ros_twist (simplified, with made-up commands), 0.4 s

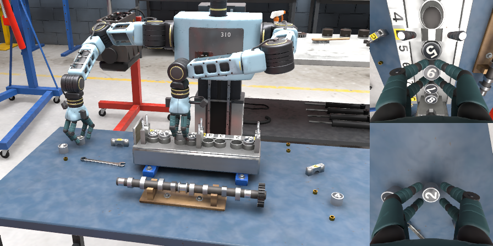R 238 -515 831, 0 0 -100, -86 50 0, 32, tips 19 -24 131, 19 24 131, -19 24 131, -19 -25 131. L 337 -93 930, 0 -1 -100, 100 0 0, 9, tips 19 13 130, 19 -12 130, -19 -12 129, -19 12 130. Base. Camera 1534 145 1516, -90 -17 -41, -18 98 -1

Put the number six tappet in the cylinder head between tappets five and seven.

right_twist: {linear: {x: 0.000, y: 0.000, z: 0.000}, angular: {x: 0.00, y: 0.00, z: 0.00}}
right_gripper: {position: 0.032}
right_thumb: {thumb_x: 0.000, thumb_y: 0.000, thumb_z: 0.000}
right_index: {index_x: 0.000, index_y: 0.000, index_z: 0.000}
right_middle: {middle_x: 0.000, middle_y: 0.000, middle_z: 0.000}
right_ring: {ring_x: 0.000, ring_y: 0.000, ring_z: 0.000}
left_twist: {linear: {x: 0.000, y: -0.002, z: -0.013}, angular: {x: 0.00, y: 0.00, z: 0.00}}
left_gripper: {position: 0.000}
left_thumb: {thumb_x: 0.000, thumb_y: 0.000, thumb_z: 0.000}
left_index: {index_x: 0.000, index_y: -0.003, index_z: 0.001}
left_middle: {middle_x: 0.000, middle_y: 0.000, middle_z: 0.002}
left_ring: {ring_x: 0.000, ring_y: 0.002, ring_z: 0.001}
cmd_vel: {linear: {x: 0.000, y: 0.000}, angular: {z: 0.000}}
